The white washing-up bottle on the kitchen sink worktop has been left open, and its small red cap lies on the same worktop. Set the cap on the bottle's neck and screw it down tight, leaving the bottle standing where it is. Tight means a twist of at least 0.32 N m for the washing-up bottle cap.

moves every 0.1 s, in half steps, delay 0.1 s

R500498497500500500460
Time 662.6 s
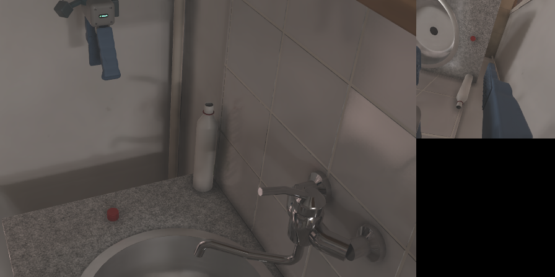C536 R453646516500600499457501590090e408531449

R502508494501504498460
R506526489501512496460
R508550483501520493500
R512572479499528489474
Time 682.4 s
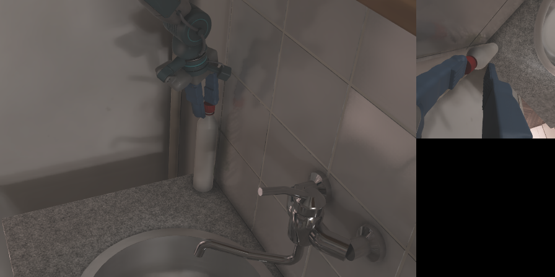C536 R510679526516597521442526423032e442558463

R487520500499530502500
R484520507497552503500
R481520513496572505500
R482520516497586507500
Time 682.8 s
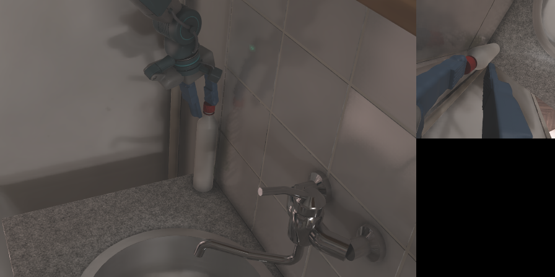C536 R508680527522596518424529442033e441558464

R486520520497594507500
R490520522497598507500
R494520523498598506500
R498520519498584506500
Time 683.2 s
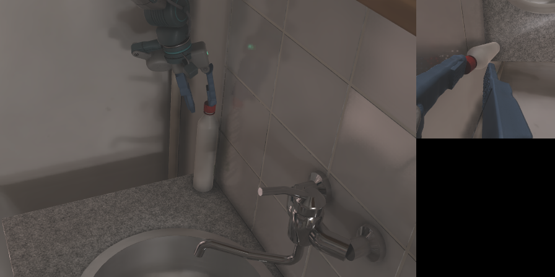C536 R506680533528596501404528501033e437562472

R500518513499566507500
R499508504499540507500
R498496499
R498488496502496504500
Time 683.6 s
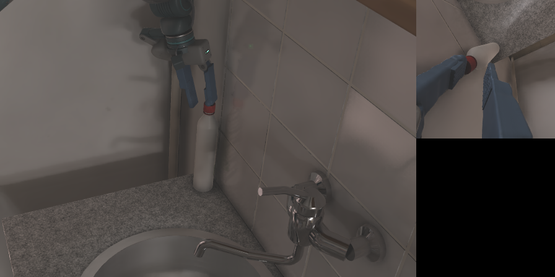C536 R507680536526596489412528538032e438570479

R496482492502480504500
R495482483502456501500
R496490476502430501500
R497496472500416500500
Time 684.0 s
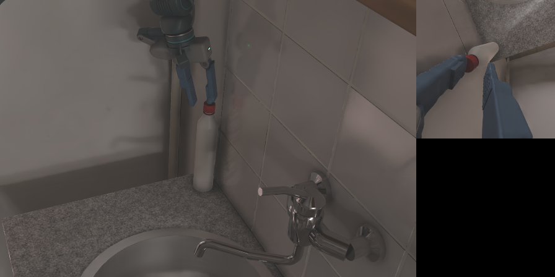C536 R506678534526596495405526518032e437566476

R501496473500412500500
R506496474500412500500
R510496475500414500500
R511498480500426500500
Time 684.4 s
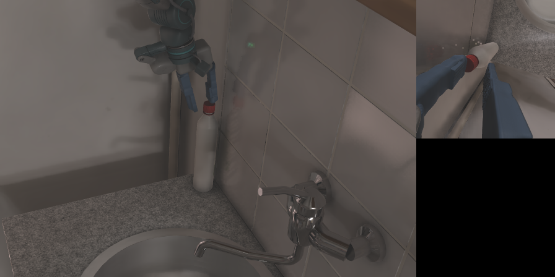C536 R507677529522597513416526452032e439557466

R509500486500444500500
R503502490500468500500
R499500494
hold
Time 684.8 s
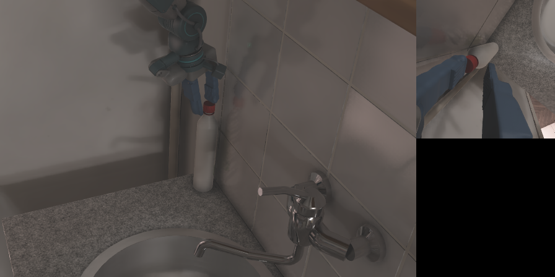C536 R509678527518597519432526432032e441557463

hold
R498504499
R498514496
R497526495
